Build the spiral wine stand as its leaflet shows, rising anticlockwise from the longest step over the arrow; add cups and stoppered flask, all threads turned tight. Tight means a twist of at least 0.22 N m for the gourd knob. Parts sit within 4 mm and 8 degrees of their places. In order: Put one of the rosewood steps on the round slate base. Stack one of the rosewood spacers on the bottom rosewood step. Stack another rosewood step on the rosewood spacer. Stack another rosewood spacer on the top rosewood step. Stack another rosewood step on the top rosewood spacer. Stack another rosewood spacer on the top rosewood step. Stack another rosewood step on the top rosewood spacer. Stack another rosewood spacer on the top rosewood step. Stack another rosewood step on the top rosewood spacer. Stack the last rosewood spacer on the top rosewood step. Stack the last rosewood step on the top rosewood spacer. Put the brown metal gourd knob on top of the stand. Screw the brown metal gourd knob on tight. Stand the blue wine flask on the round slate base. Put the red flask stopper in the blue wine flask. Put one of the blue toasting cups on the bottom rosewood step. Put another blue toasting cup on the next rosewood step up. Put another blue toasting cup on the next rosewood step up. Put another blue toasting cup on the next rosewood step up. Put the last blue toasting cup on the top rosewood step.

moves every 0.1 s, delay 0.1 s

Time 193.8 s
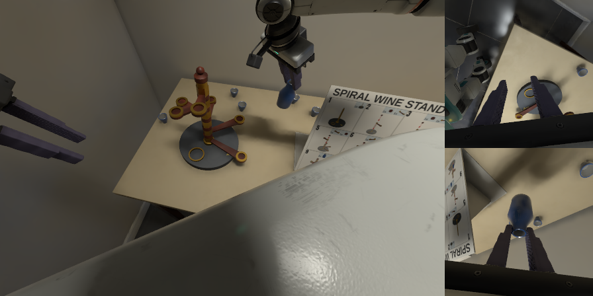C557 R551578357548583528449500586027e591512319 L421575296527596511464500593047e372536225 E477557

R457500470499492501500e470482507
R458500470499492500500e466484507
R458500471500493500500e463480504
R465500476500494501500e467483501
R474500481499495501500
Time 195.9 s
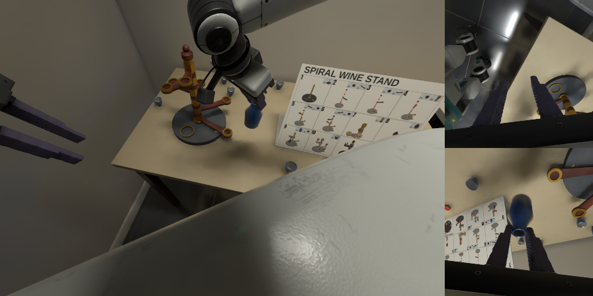C557 R525578339542584536435500576027e569501322 L421575296527596511463500593047e372536225 E477557

hold
hold
hold
R497501501 L498500500
R486505501500498500500 L488500495
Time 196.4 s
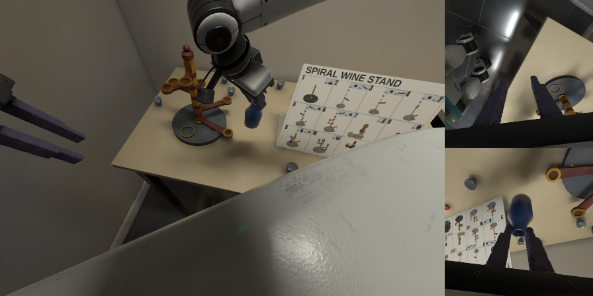C557 R525579339542584536436500576027e568502322 L421575296527596511464500593047e372536224 E477557

R473510502500496500500 L476500489
R461514504500495500500 L466500485
R455517505500494500500 L462500484
R453518505500493500500 L466501486
R452518505500493501500e457511498 L475500489
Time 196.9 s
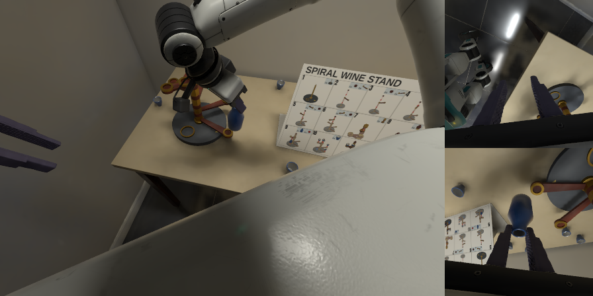C557 R506586340540583539430501571027e548507324 L406575289528595511463500593047e370536212 E477557

R452518505500494501500e458512496 L486500494
R453518505501494501500e460514494
R453519506501493501500
R453519507500493501500
R454519510500493501500
